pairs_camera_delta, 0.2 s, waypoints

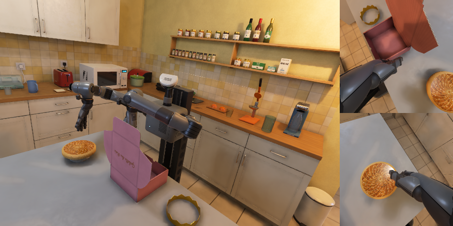R -479 75 1072, 49 87 3, -81 44 40, 36, tips 71 87 86, 32 135 104, 6 144 111, -21 137 106. L -281 93 1022, -71 48 52, -48 -87 15, 31, tips 69 -89 85, 32 -133 107, 6 -140 114, -21 -133 109. Base. Camera 677, 13 -93 -34

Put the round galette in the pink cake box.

R: position x=-36 y=+21 z=-28 rotation rx=+0.6 ry=-4.8 rz=-1.4 grip=+1 thumb thumb_x=+0 thumb_y=+0 thumb_z=+0 index index_x=+0 index_y=+0 index_z=+0 middle middle_x=+0 middle_y=+0 middle_z=+0 ring ring_x=+0 ring_y=+0 ring_z=+0 | L: position x=-56 y=+2 z=+3 rotation rx=+0.5 ry=-3.9 rz=-1.1 grip=+4 thumb thumb_x=+3 thumb_y=+2 thumb_z=+0 index index_x=+0 index_y=-3 index_z=-4 middle middle_x=+0 middle_y=-5 middle_z=-4 ring ring_x=-1 ring_y=-3 ring_z=-3 | base forward=+0 left=+0 turn_left=+0.0
